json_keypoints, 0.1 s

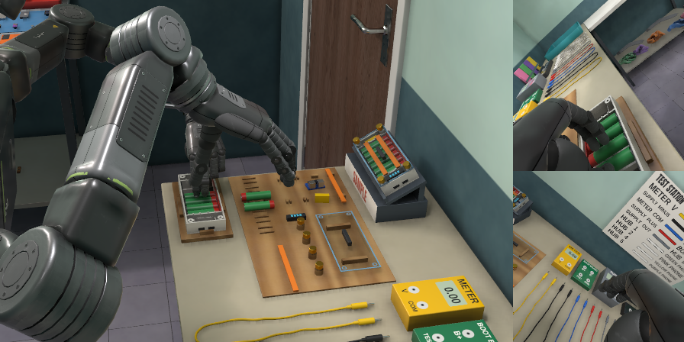R 434 -228 358, 0 0 -100, 100 0 0, 96, tips 15 -12 123, 21 106 124, 4 106 125, -13 107 122, -28 104 102. L 427 237 44, 0 -21 -98, 0 98 -21, 21, tips 15 -28 124, 24 -64 126, 7 -64 125, -10 -40 63, -21 -39 57. Base. Camera 300 -1028 856, 16 84 -52, 98 -19 0
{"right": {"points": [434.4, -227.6, 478.1, 376.5, -227.7, 358.1, 492.5, -227.6, 358.1], "thumb": [15.0, -12.0, 123.1], "index": [21.1, 105.7, 124.2], "middle": [4.0, 106.2, 125.3], "ring": [-12.5, 106.7, 121.6], "little": [-28.1, 104.4, 102.2]}, "left": {"points": [426.8, 262.9, 161.4, 426.9, 257.1, 39.8, 427.1, 217.2, 48.6], "thumb": [14.9, -28.5, 124.1], "index": [23.5, -64.1, 125.6], "middle": [6.8, -64.3, 125.2], "ring": [-9.8, -40.4, 62.6], "little": [-21.4, -39.4, 57.2]}, "base": [0.0, 0.0, 0.000]}

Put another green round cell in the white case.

{"right": {"points": [434.5, -228.0, 478.0, 376.5, -227.9, 358.0, 492.5, -227.8, 358.1]}, "left": {"points": [426.4, 241.4, 166.7, 426.3, 246.9, 45.1, 426.6, 206.3, 50.1], "thumb": [14.9, -29.1, 124.1], "index": [23.5, -65.0, 125.5], "middle": [6.8, -65.2, 125.3], "ring": [-9.8, -40.4, 64.1], "little": [-21.4, -39.4, 58.7]}}
